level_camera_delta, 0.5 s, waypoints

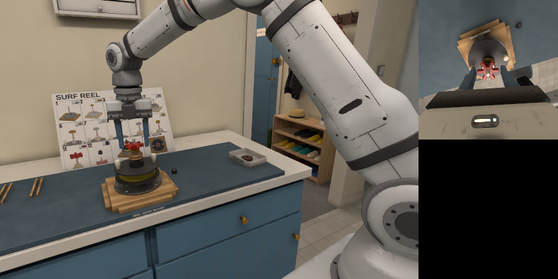R -210 217 634, 0 100 0, 98 0 22, 56. Camera 381, 0 31 95, 100 1 0

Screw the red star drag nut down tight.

R500500500500508500483
